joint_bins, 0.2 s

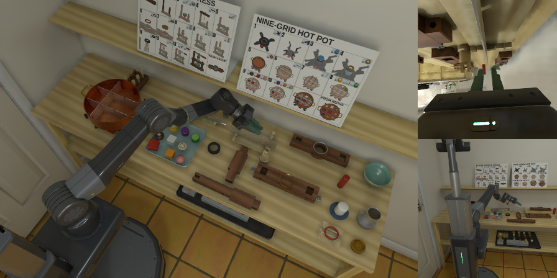R joints 21 79 37 -67 60 -76, 744 -478 103, 0 -85 -53, 100 -1 0, 18. Torso joints 441. Base. Camera -96 -641 1336, 48 24 -85, 44 -90 0

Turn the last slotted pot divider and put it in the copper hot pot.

128 129 125 130 129 126 41 128 128 128 128
